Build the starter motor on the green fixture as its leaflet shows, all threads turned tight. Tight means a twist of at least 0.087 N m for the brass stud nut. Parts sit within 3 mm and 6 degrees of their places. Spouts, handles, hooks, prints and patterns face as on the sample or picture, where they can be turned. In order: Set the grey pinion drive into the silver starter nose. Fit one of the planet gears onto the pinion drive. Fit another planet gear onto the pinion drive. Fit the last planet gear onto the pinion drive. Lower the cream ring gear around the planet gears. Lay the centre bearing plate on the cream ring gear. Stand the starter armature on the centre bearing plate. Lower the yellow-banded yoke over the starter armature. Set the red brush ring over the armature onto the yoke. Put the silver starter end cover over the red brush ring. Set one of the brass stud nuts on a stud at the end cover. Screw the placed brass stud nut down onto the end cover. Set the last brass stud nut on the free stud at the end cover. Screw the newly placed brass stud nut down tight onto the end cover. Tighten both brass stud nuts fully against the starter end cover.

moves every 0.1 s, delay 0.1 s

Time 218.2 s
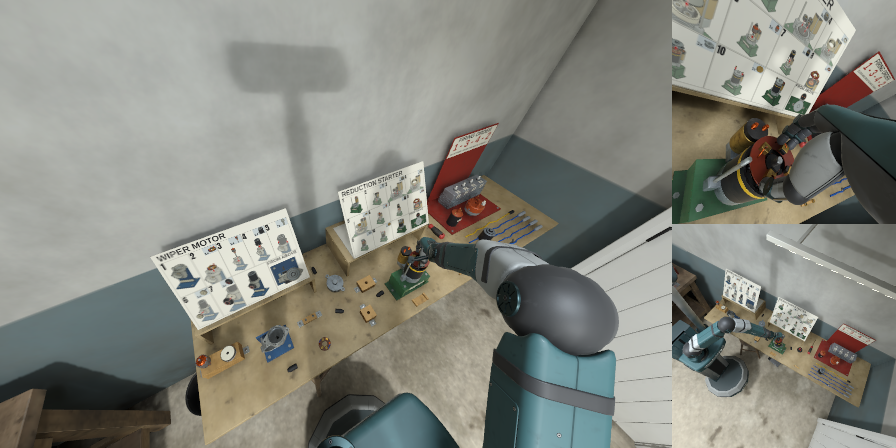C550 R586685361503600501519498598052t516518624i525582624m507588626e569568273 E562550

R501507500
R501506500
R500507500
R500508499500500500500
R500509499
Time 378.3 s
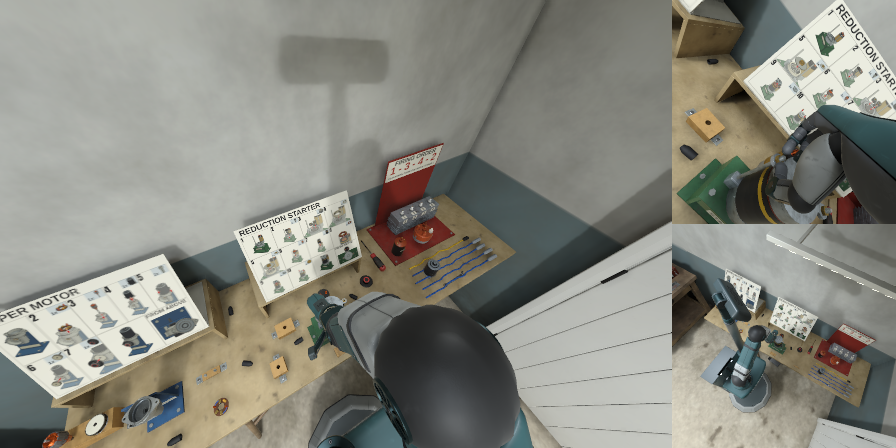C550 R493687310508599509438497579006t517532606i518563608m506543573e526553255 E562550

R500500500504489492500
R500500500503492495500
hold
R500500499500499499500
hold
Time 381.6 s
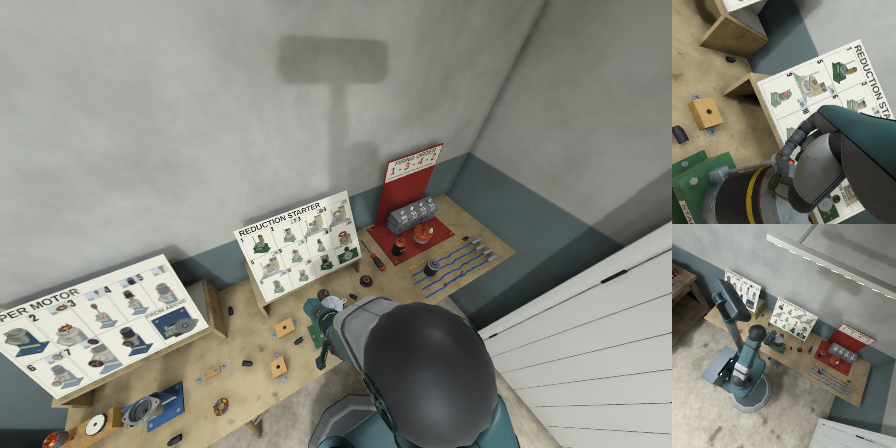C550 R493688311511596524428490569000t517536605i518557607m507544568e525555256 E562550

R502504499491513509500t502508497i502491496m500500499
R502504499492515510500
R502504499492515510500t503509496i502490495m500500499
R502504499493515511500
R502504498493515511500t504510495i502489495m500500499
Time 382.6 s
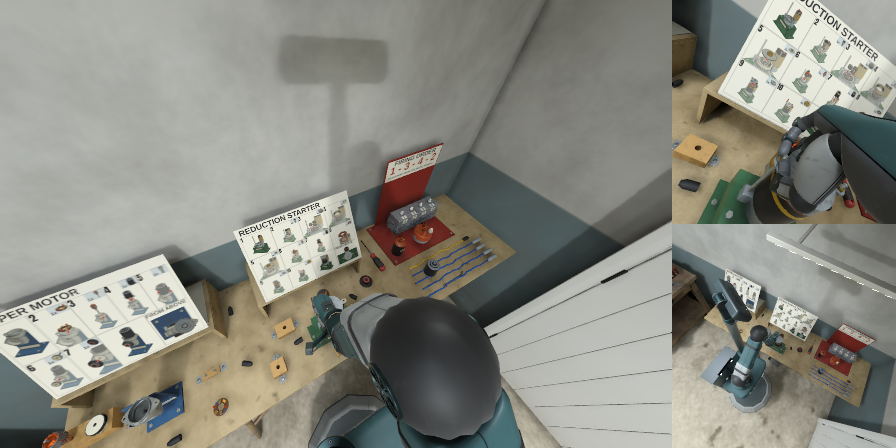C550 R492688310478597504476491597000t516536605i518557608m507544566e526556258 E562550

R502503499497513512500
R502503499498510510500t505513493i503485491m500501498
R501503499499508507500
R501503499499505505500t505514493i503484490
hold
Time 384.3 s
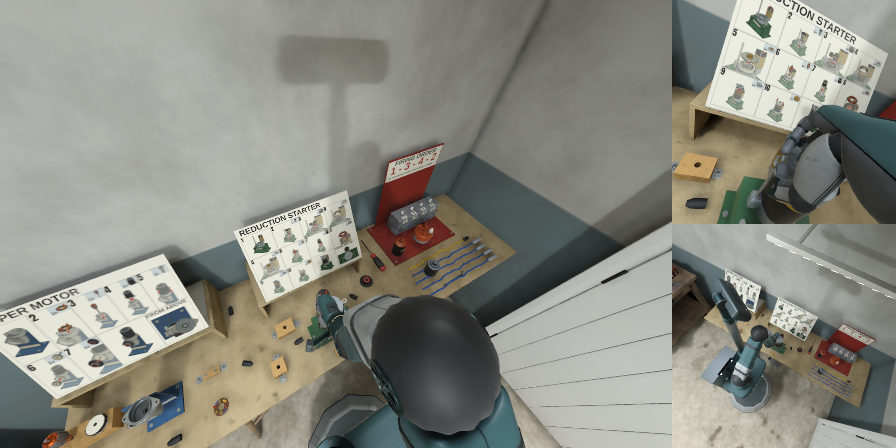C550 R492687310473596504482491598006t517532605i519562608m507544568e527555258 E562550

R499498500502483484500m500500506
R499499500503482484500
R499499500503481484500
R499499500504481485500
R499499500505481486500
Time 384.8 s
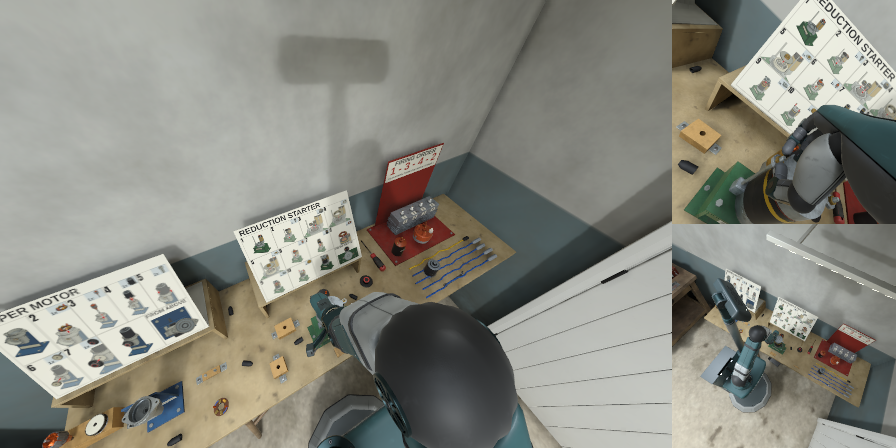C550 R493687310500600505449495586006t517532606i518562608m507544574e527554255 E562550

R500500500505483488500
R500500500504485490500
R500500499504489493500
R500499499503492495500
hold
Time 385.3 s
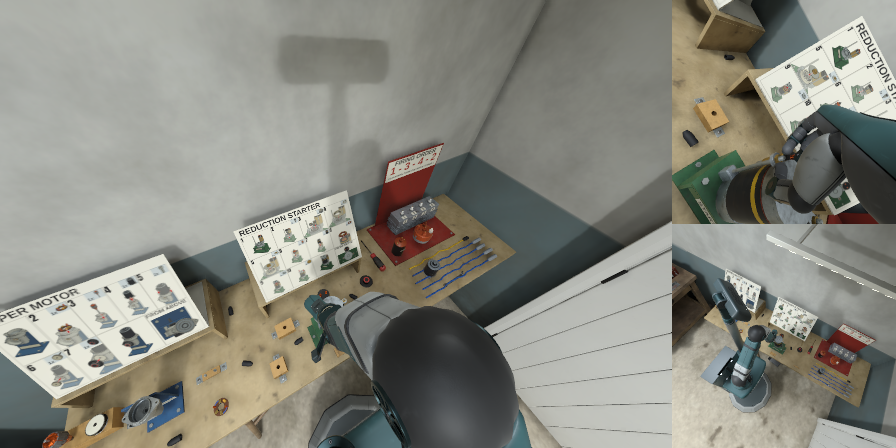C550 R494687310514598515430499571006t517532606i518562608m507544574e526553254 E562550

R499500500
hold
R500500500
hold
R501500499502498500500
R500501499504497499500
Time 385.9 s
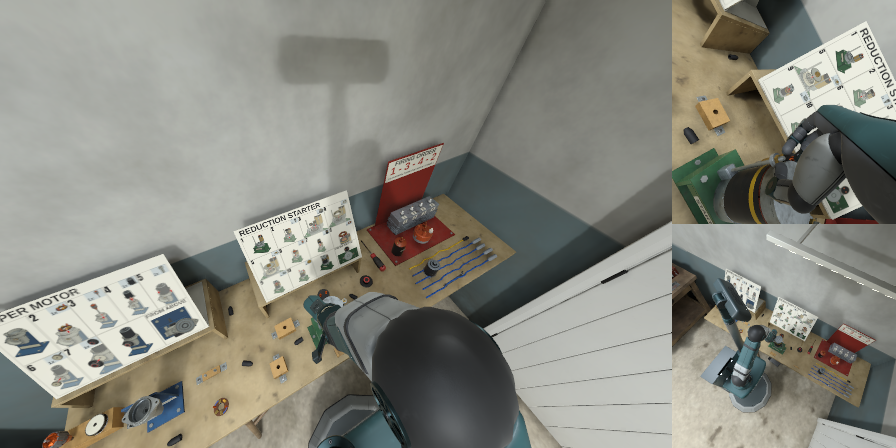C550 R493686310514598515429499571006t517532606i518562608m507544574e526553254 E562550

R500501500507495499500
R500501500508494499500
R500502499508495499500
R500502499506496500500
hold
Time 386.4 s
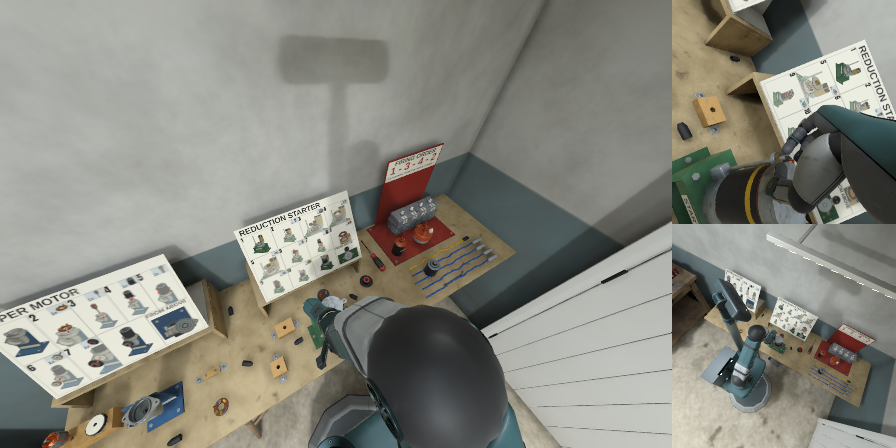C550 R493687310514595528423492563006t517532606i518562608m507544574e525555256 E562550

R500501500501499500500
R500500500
hold
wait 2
Rt500504500i500495500
hold
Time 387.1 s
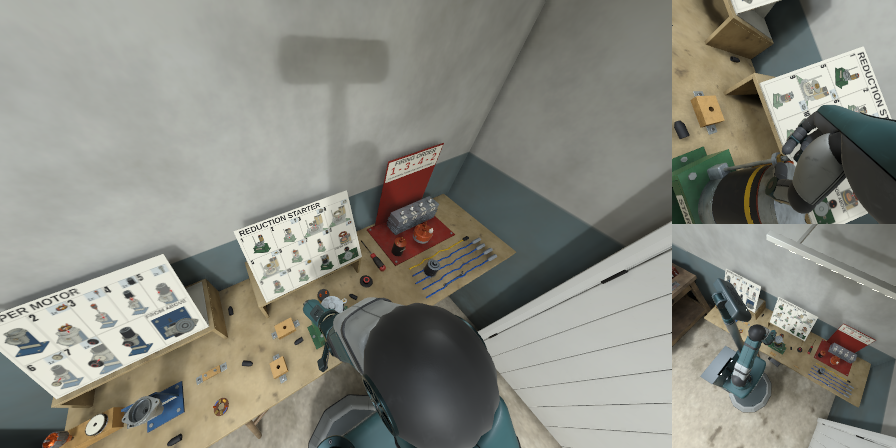C550 R493687311514594530422491562006t517532606i518562608m507544574e525555256 E562550

Ri500495500
Rt500502500
Ri500501500
Rt500497500i500499499
Rt501499499i501497498
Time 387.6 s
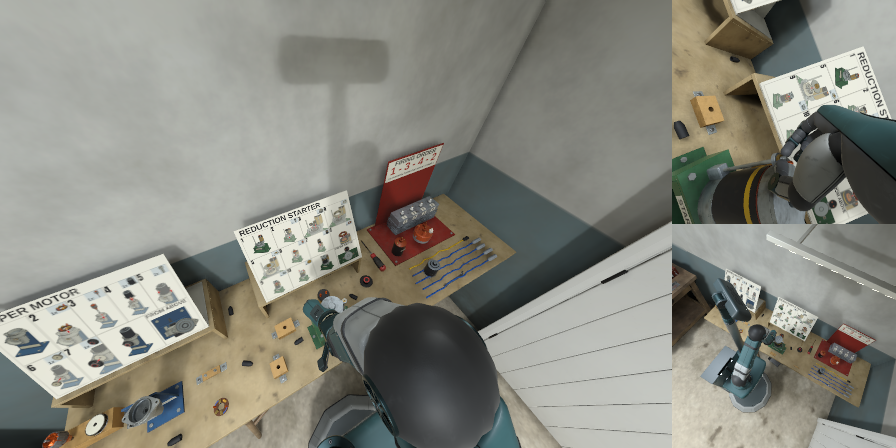C550 R493687311514594530422491562001t517536606i518559608m507544574e525555256 E562550

Rt501501499i501495498m500500498
Rm500500497
Rt500502499i501495498m500500497
Rt500503499i501495498m500500497
Ri501494498m500500497
Rt500504498i501493497m500500497
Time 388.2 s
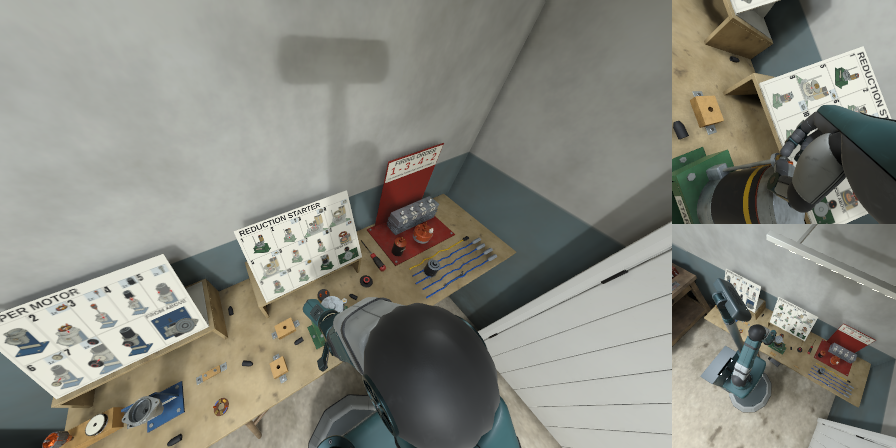C550 R493687311514594530422491562000t518536605i519557608m507544570e525555256 E562550

Rm500500497
Rt500505497i501493496m500500497
Rt500506497i501492496
Rm500501498
R501502499t501507497i502491495
R501504499t501507496m499500500
R501505499499501501500t501508496i502490494
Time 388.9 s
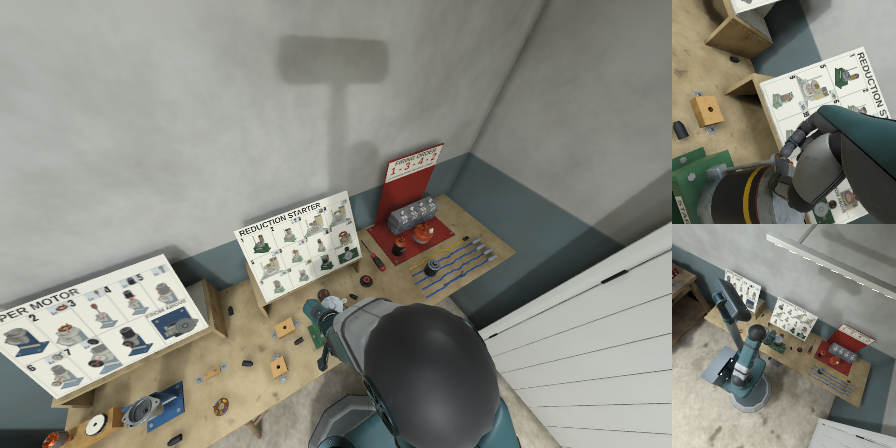C550 R493687311514594530422491562000t518536605i519557608m507545564e525555256 E562550

R501506499497503502500i502489494m500499501
R501505499495506503500t501509496
R502505499494509505500
R502505499493511507500t502510495i502488493
R502505499492513509500
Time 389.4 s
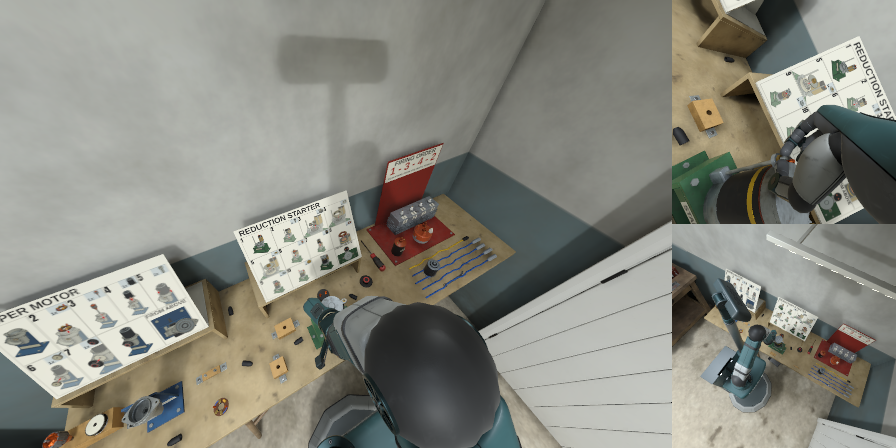C550 R493687311510597523429491570000t517536605i519557607m506544565e525555256 E562550

R502505499491515510500t503512494i502487493m500501500
R502505498492515510500
R502505498493515510500
R502505499493515511500t505513493i503486492m500500499
R502505498494516511500
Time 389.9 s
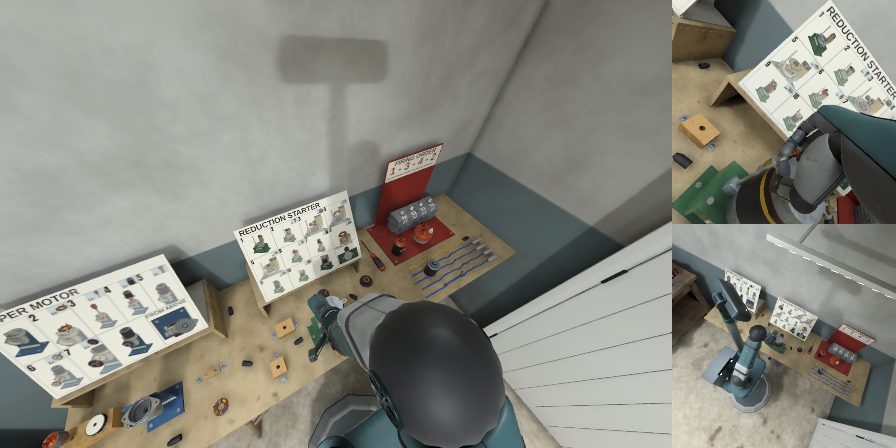C550 R492688310496600509451490587000t515536605i519557607m507545565e526555257 E562550

R502505498494515512500t505515492i503485491m500500498
R502505498495515512500
R502505498496515513500
R501504498496514512500
R501504498497513512500
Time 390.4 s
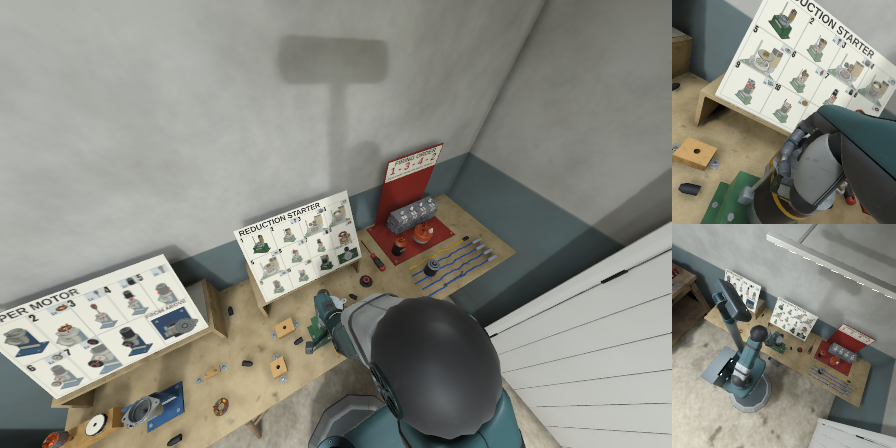C550 R492688310476597504478490597000t515536605i519557607m507545563e526556258 E562550

R501504498498510510500
R500504498499507507500
R500504499499505504500
hold
Rt506515492
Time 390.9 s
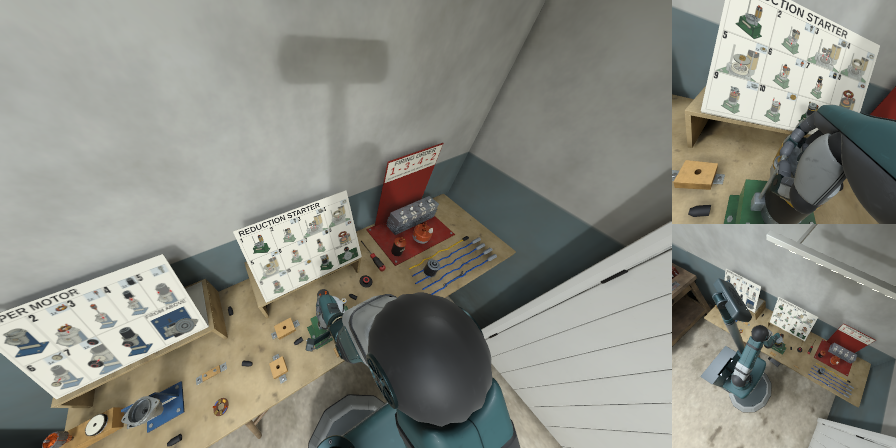C550 R492688310463593506493491599000t515536605i519557607m507545563e526557259 E562550

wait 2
R500502498500500500500t503508497i501492496
R500500498t499500500i500499500
Rt500497501i500502500
R500500499t500495500i500504499
R500499499500498498500t500497500i500503500
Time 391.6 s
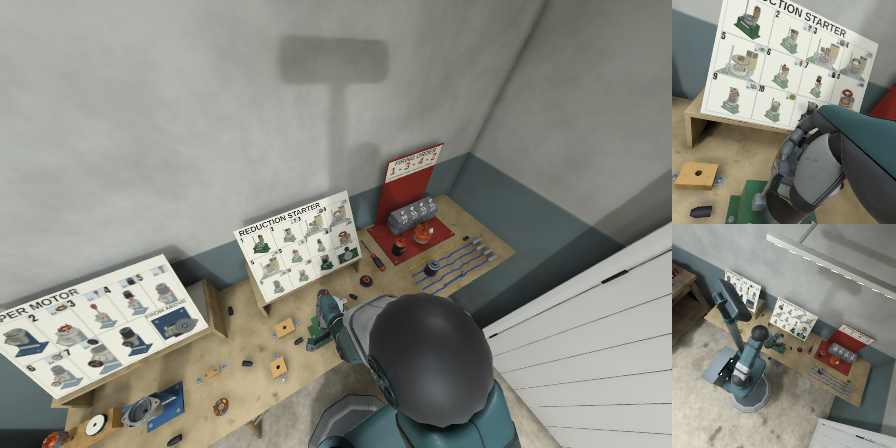C550 R492688309463593506493491599001t515535605i519559608m507545563e526557259 E562550

R500498500500495495500t500498500i500503500m500500501
R500498501501492492500t501499501i499502501m500499505
R500497501502489489500t502499501m500500506
R500497500502485486500t502499501m500500506
R499498500502483484500m500500506
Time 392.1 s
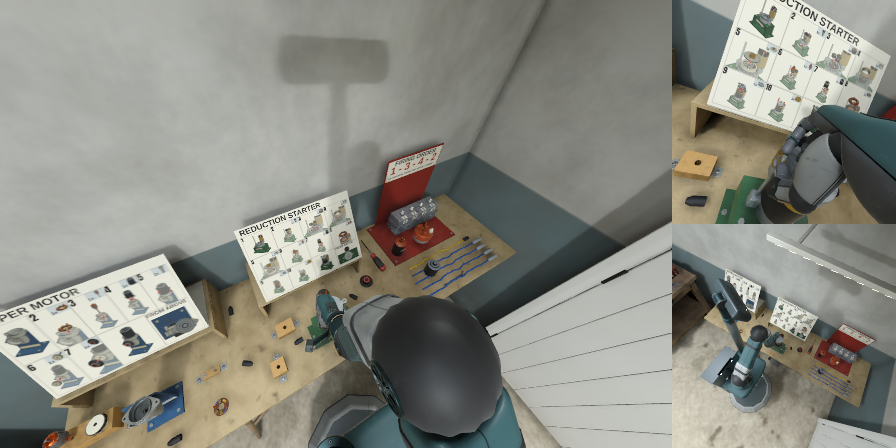C550 R492687309476597503479491597006t517532606i518562608m507544568e527555257 E562550

R499499500503482484500
R499499501504481484500m500500503
R499499500504481485500
R499500499504481486500
R499500500505483488500
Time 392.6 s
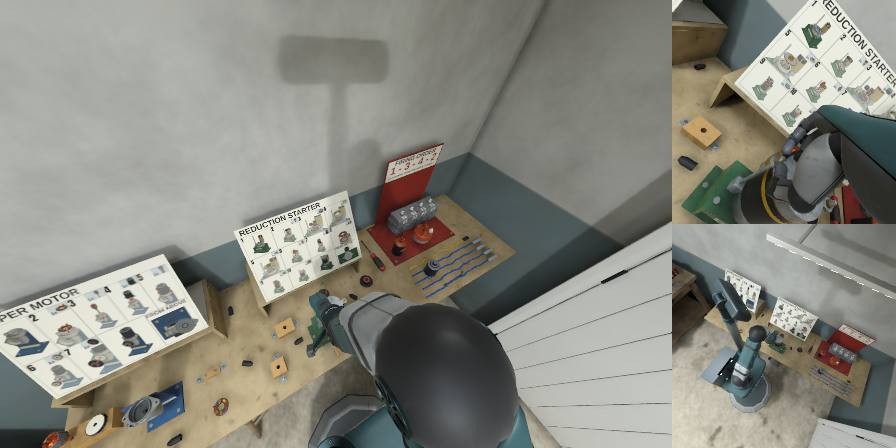C550 R493687310502600506446496584006t517532606i518562608m507544574e526553255 E562550

R499500500505485490500
R500500500504489493500
R500499499503492495500
hold
hold
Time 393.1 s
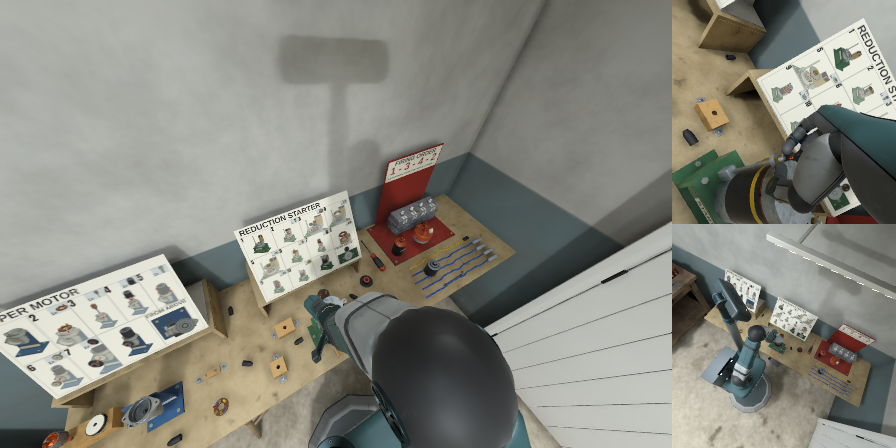C550 R493686310514598515429499571006t517532606i518562608m507544574e526553254 E562550

hold
R500495500
R500490500
R501484500
R501481500
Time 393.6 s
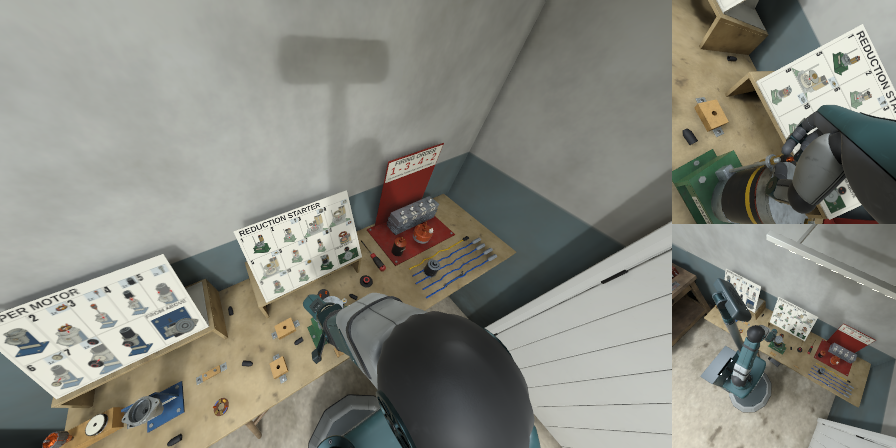C550 R493683310514598515429499571006t517532606i518562608m507544574e527551252 E562550

R500482500
R500486499
R500492499
hold
hold
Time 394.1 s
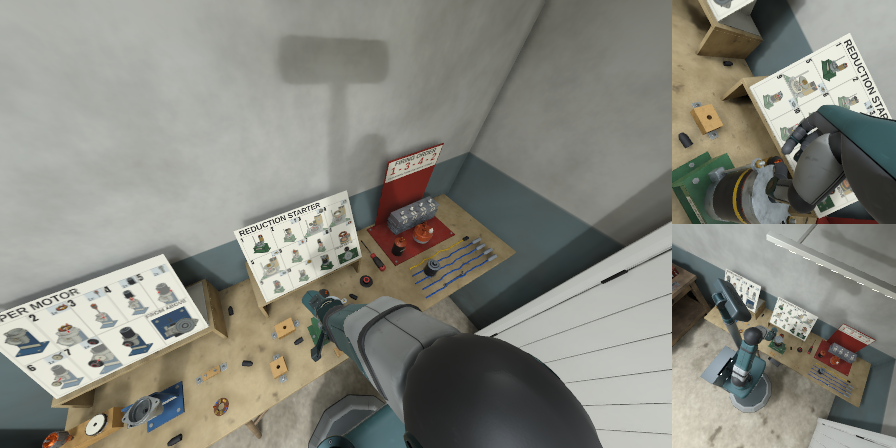C550 R493677310514598515429499571006t517532606i518562608m507544574e530547248 E562550

hold
B504500500
B517500500
B533500500
R504500502 B545500501
B548500501
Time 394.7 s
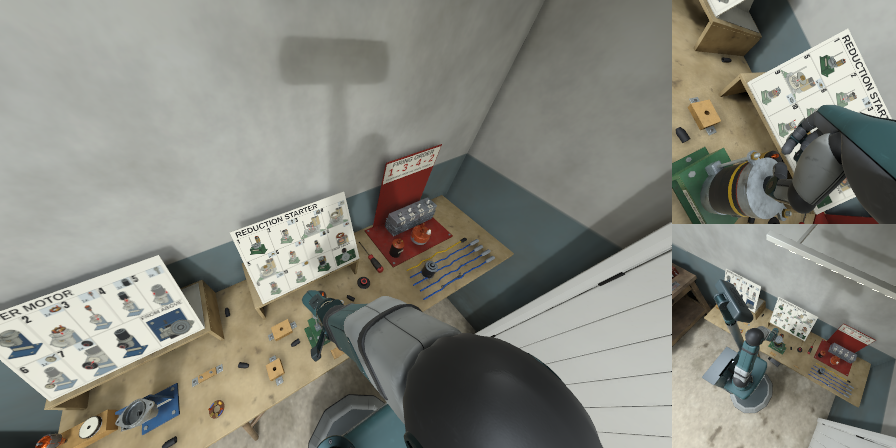C550 R494677310515598515429499571006t517532606i518562608m507544574e533547249 E562550

B542500501
B527500500
hold
hold
hold
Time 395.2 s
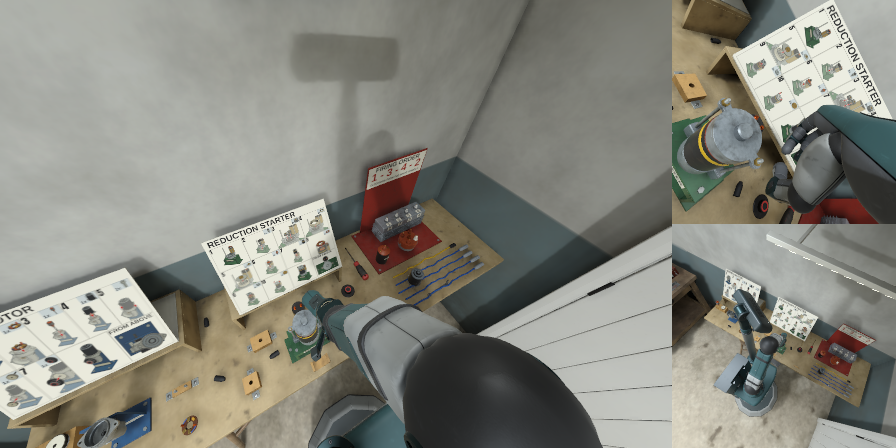C550 R493677310514598515429499571006t517532606i518562608m507544574e529547247 E562550

hold
hold
hold
hold
hold
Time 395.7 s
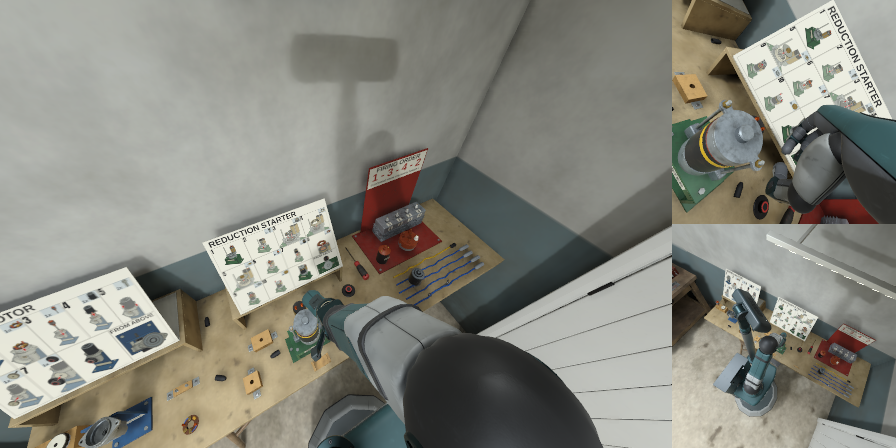C550 R493677310514598515429499571006t517532606i518562608m507544574e530547248 E562550

hold
R501506501
R500513501
R500517502
R500517501
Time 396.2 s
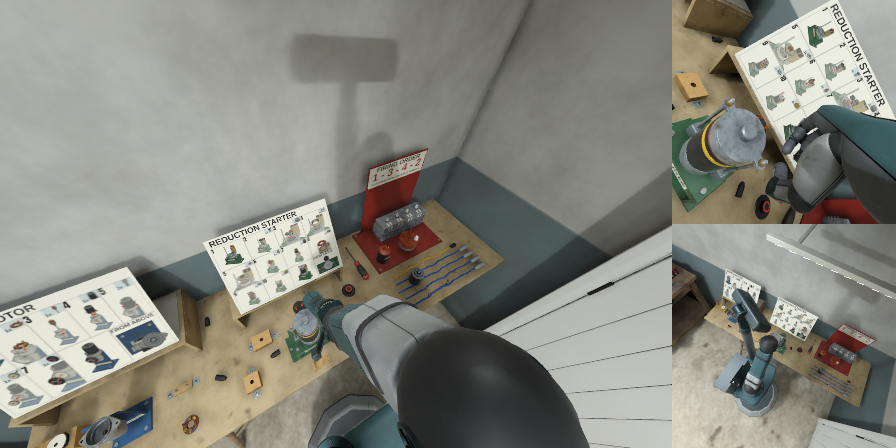C550 R494680310514598515429499571006t517532606i518562608m507544574e528550251 E562550

R500515500500500500500
R500512500
R500507500
hold
hold
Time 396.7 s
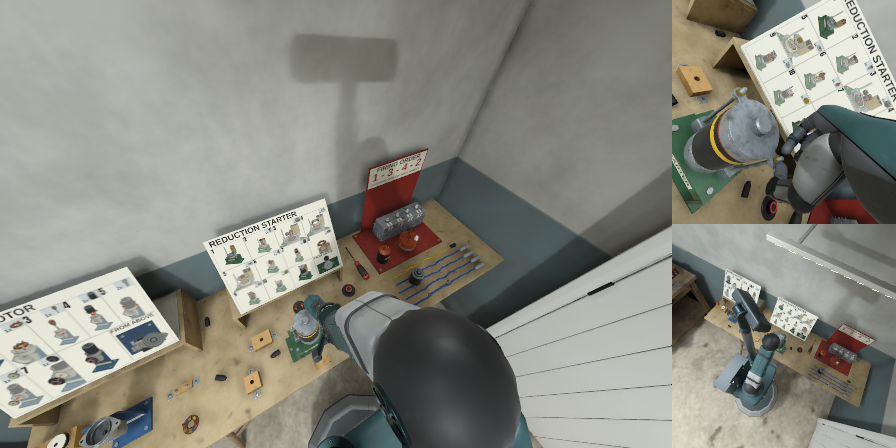C550 R494686311515598515429500571006t517532606i518562608m507544574e526553254 E562550

R501500499
hold
R500501500501499500500
R500501499503497499500
R500501498506495499500
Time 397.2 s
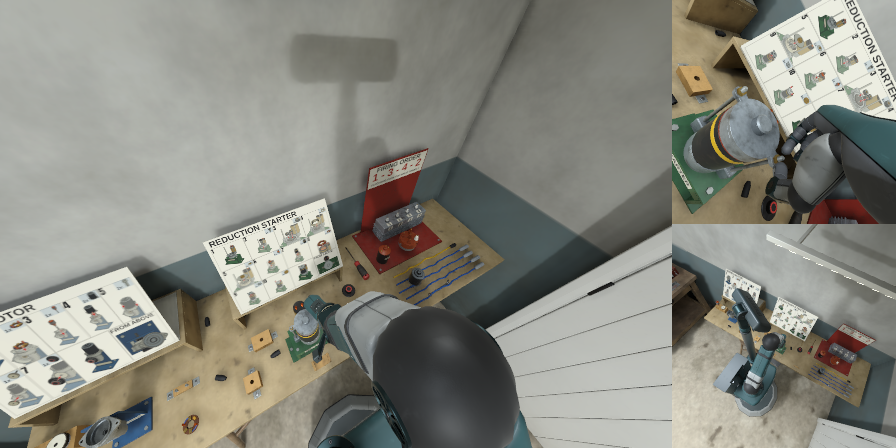C550 R494687311515598516429499570006t517532606i518562608m507544574e526553255 E562550

R500501498508494499500
R500502499508494499500
R500503499506496499500
R500502500503498500500
R500500500
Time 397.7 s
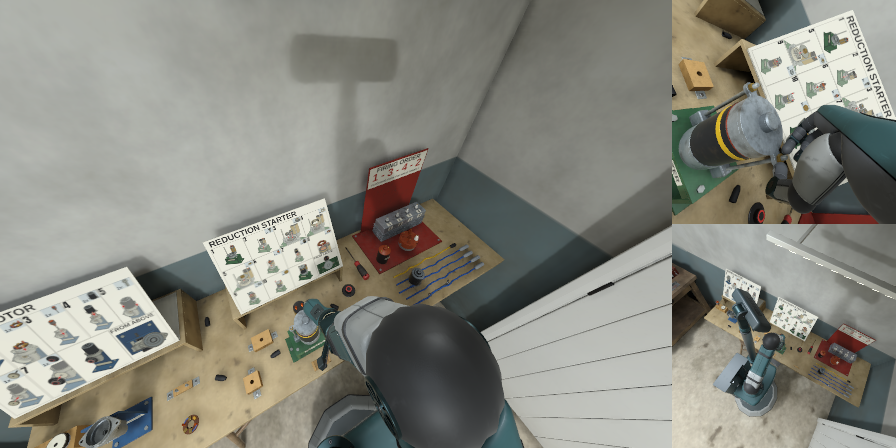C550 R494687310514595529423493563006t517532606i518562608m507544574e525555256 E562550

hold
hold
Rt500505500i500495500
hold
Ri500495500
Ri500500499
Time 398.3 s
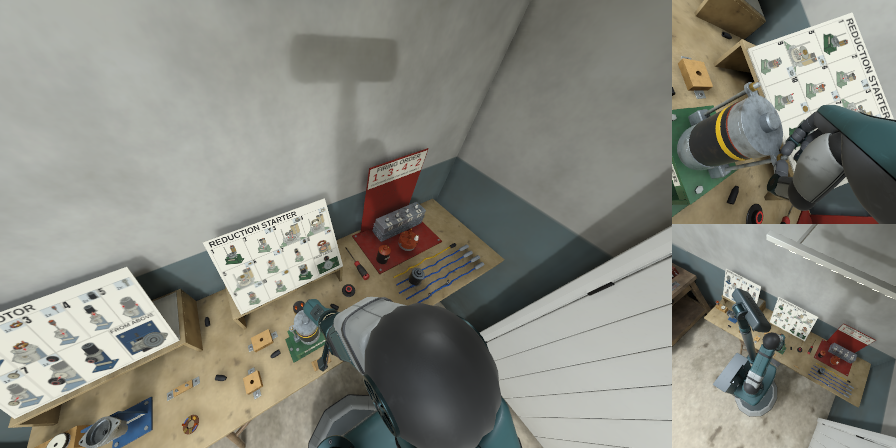C550 R494687311514595529423492563000t517536606i518559608m507544574e525555256 E562550

Ri500501499
Rt500501500
Rt500498499i500498499
Rt501501498i501495498m500500498
Rm500500497
Rt501503499i501495498m500500497
Rt500503499i501494498m500500497
Rm500500497
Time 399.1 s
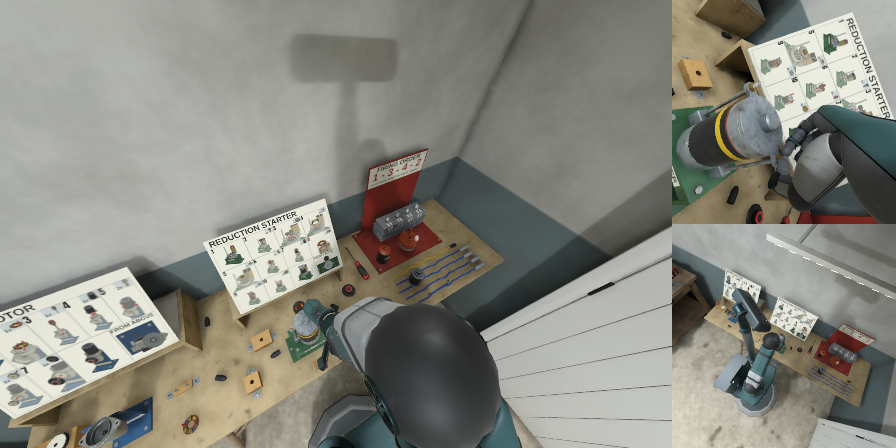C550 R493687311514595529423492563000t518537605i519558608m507544570e525555256 E562550

Rt500504498i501493497m500500497
R501501499t500505497i501492496m500500497
R501503499t501506497
R501505499t501507497i502491496
R501505499499502501500i502490495
R501505499497504502500t501508497
